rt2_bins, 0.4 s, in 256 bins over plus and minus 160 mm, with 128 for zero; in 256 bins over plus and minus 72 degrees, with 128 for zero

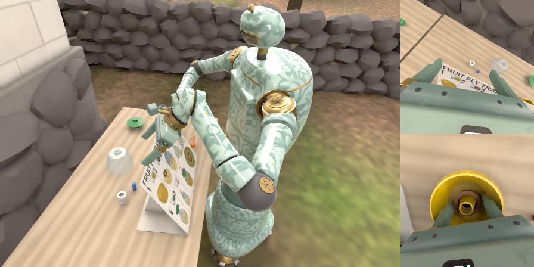R 416 -196 822, 21 2 -98, 5 -100 -1, 66. L 499 289 1139, 68 3 -74, 5 -100 1, 110. Base. Camera 424 849 1631, -13 -78 -62, -99 12 5

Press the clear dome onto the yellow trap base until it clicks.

0 128 128 153 128 128 128 103 128 128 128 128 128 128 0 128 128 128
